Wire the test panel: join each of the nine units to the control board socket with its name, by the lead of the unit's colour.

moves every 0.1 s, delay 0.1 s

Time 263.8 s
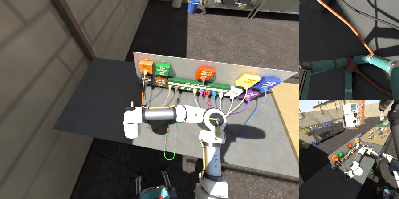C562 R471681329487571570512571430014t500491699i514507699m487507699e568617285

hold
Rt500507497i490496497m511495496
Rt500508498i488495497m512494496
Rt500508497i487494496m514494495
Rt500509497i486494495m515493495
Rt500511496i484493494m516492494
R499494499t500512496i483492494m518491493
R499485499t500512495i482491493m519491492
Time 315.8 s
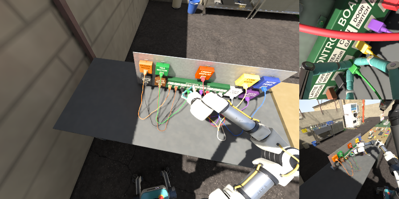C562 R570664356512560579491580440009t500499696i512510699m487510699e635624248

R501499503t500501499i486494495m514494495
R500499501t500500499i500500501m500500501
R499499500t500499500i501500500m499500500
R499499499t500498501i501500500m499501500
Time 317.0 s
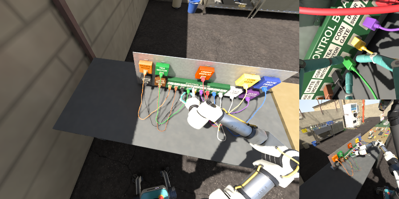C562 R569666350515546587493589454031t500480699i520511699m479512699e637627244

R496504489509501499500
hold
Rm500500501
hold
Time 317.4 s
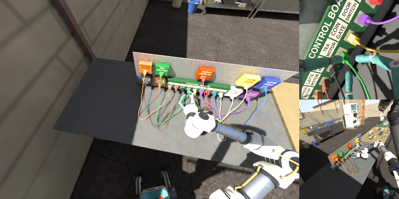C562 R568667347516537591493593463030t500479699i519510700m482511699e637628244

hold
R500501498506500498500t500504501i495497500m504497500
R500502498511500497500m505497500
R500505497516500496500t500505500i495497500m505497500e501508502
R499503498516500497500t500507500i495497500m505497500e496496505
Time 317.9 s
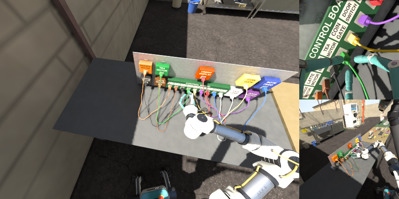C562 R568667347517530594495595470021t500482700i515508700m485508700e637630244

R499502498512500498500i495498500m505497500e495490505
Rt500506500i495497500m505497500
Rt500506500i495497500m505497500
Rt500506500i495497500m505497500
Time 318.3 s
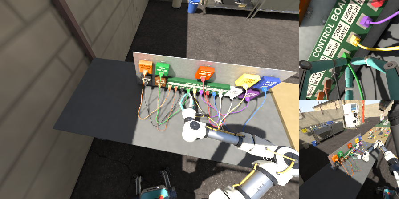C562 R568668348517518597497598483007t500490700i509505700m491505700e636627246

R500498500t500501499i495497499m506497499
Rt500504498i496498498m504497498
R500497501t500509497i490495496m510494496
R500495501t500514495i485492493m515491493
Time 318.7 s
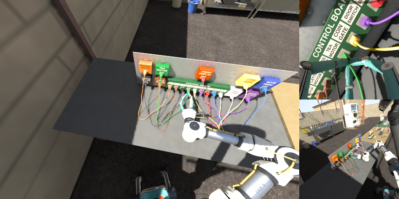C562 R569668348517518597497598483003t500492700i507503700m493505700e636627246

R500494501t500515495i483490493m517489492
R499493502
hold
hold
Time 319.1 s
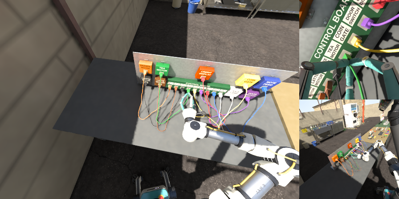C562 R569667348517518597497598482002t500494699i506503700m493505700e636627246

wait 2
R501498504
R501498506
R502498509
R502498511
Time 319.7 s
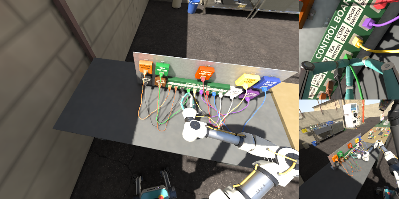C562 R569666349517518597497598482002t500494699i506503700m493505700e636627246

R503499513
R504499514
R504500514
R504500515
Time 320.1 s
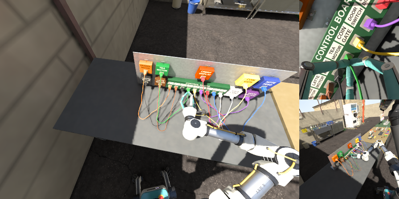C562 R569666351517518597497598482001t500495699i506503700m493506699e636627247

hold
hold
hold
R502501509t500510497i484490494
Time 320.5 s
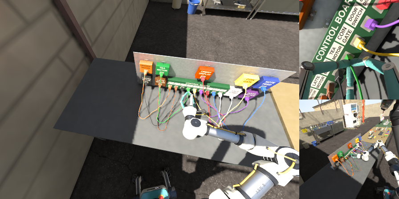C562 R570666352517518597497598482001t500496698i506504699m493507699e637628248

R501500504t500502498i492495496m508493496
R500499501t500487501i507504499m493501499
R500498499t500478501i517510500m483508500
R499497498t500477502i519512501m482510501e500497500
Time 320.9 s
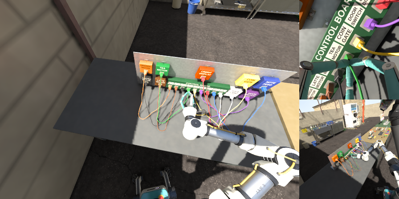C562 R570666350517518597497598482008t500488698i508505698m492506697e637628246

R498495496t500487501m484509502
R497489493499500500500t500497500i505503500m495503500
R496481488496500500500
R495468480493500501500i499499500m501499500
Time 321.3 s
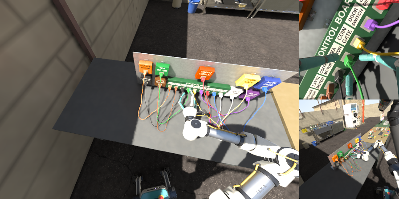C562 R569664349517518597497598482047t500471700i525515699m474515699e636626244

R493459471490500502500m501499500
R492452462487500502500e508496485
R491451455486500503500e506500489
R490451452485500503500e503499494
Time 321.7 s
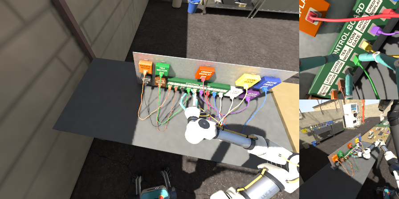C562 R567652339517530594495595470045t500471699i525514699m475515699e639623240

R490451451485500503500e499491497
R490453453485500502500e495487502
R491456457487500502500
R492463463488500502500
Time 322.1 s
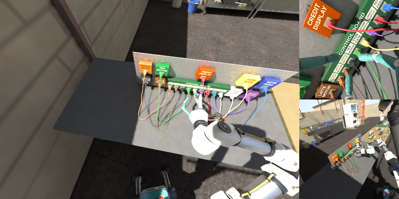C562 R564637323516546587492589455044t500471699i525514699m475515699e637619240

R493468469490500502500
R494475475492500501500
R496481482
R498489489497501500500
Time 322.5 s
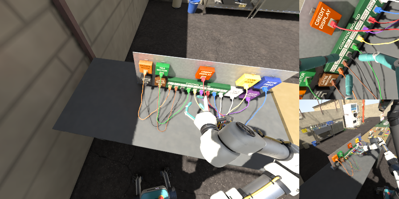C562 R562628312514556582491583445044t500471699i524514699m475515699e635613241

R498494494
hold
hold
hold
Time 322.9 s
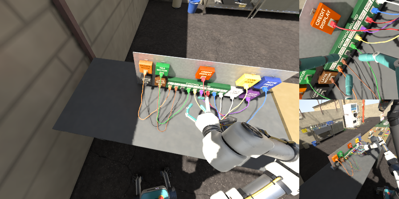C562 R562626310515557581490582443044t500471699i524514699m475515699e634612241

hold
hold
hold
hold
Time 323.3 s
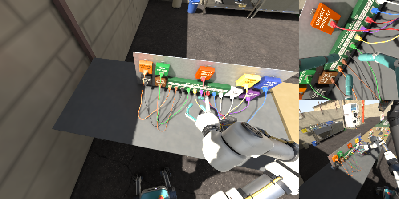C562 R562626311515557581490582444044t500471699i524514699m475515699e634612241

hold
hold
hold
hold
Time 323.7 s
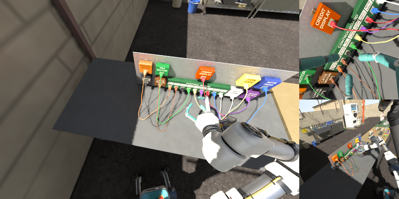C562 R562626311515557581490582444044t500471699i524514699m475515699e634612241

done
